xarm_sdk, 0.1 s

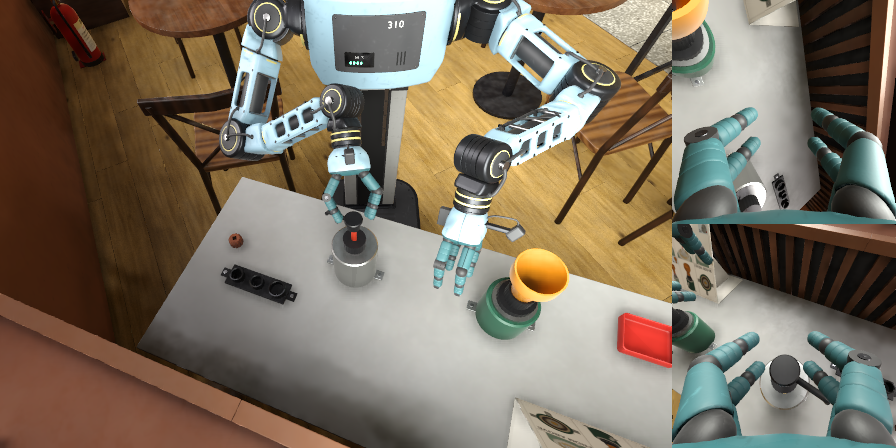R 489 -53 274, 78 10 -62, 12 -99 0, 49, tips 19 -33 131, 19 32 131, -19 30 130, -19 -30 130. L 622 130 272, 56 -11 -82, 70 -46 54, 55, tips 19 36 131, 19 -35 131, -19 -35 131, -19 36 131. Base. Camera 921 -40 960, -51 -6 -86, -3 100 -5
right.set_servo_cartesian([489.3, -53.4, 274.3, -179.8, -51.9, 6.8])
right.set_gripper_position(376)
right.move_thumb(18.6, -33.1, 130.9)
right.move_index(18.6, 32.4, 131.1)
right.move_middle(-18.6, 29.9, 130.4)
right.move_ring(-18.6, -30.0, 130.4)
left.set_servo_cartesian([622.3, 130.5, 272.1, 146.4, -10.5, 63.4])
left.set_gripper_position(419)
left.move_thumb(18.8, 35.9, 131.1)
left.move_index(18.6, -35.4, 131.2)
left.move_middle(-18.6, -35.1, 130.8)
left.move_ring(-18.6, 35.7, 131.3)
base.move(0.0, 0.0, 0.0)

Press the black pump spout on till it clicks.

right.set_servo_cartesian([489.4, -53.8, 276.9, -179.9, -52.0, 6.8])
right.move_thumb(18.6, -32.5, 131.1)
right.move_index(18.6, 32.3, 131.1)
right.move_middle(-18.6, 33.3, 131.1)
right.move_ring(-18.6, -32.6, 130.7)
left.set_servo_cartesian([622.3, 130.4, 272.1, 146.5, -10.6, 63.4])
left.set_gripper_position(422)
left.move_index(18.6, -35.8, 131.5)
left.move_middle(-18.6, -35.6, 131.6)
left.move_ring(-18.6, 35.6, 131.4)
base.move(-0.1, 0.0, 0.0)
